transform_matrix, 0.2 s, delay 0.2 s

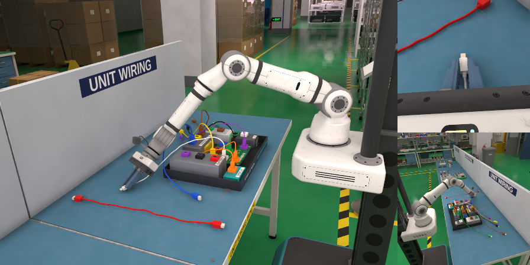R 711 453 20, 36 71 -61, 90 -44 1, 13. Base. Camera 25 1320 636, 38 -85 -37, -92 -40 -4
matrix: 0.263 0.896 0.358 0.711 0.553 -0.444 0.706 0.453 0.791 0.012 -0.612 0.020; gripper: 0.013
base: 0.000 0.000 0.000

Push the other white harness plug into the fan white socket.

matrix: -0.159 0.931 0.330 0.677 0.682 -0.138 0.718 0.411 0.714 0.339 -0.613 0.108; gripper: 0.000
